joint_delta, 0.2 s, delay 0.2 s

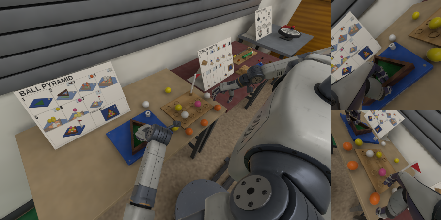R joints 78 115 -119 134 53 -22 14, 287 -394 84, 0 0 -100, 95 32 0, 68, tips 15 4 124, 24 86 126, 6 89 125, -10 40 66, -21 39 60. L joints 29 33 -59 118 15 -75 49, 459 66 35, 0 -2 -100, -95 30 -1, 13, tips 17 -34 125, 22 -63 123, 4 -61 121, -10 -40 66, -21 -39 60. Torso joints 725. Base. Camera 189 355 691, 37 -56 -74, -80 -60 6

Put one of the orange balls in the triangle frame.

R555473402466406524563480t500511500i500492500m500489500r500500500l500500500 L500500500501500500500537t499521500i501483502m502482503r500501500l500500500 B500500500
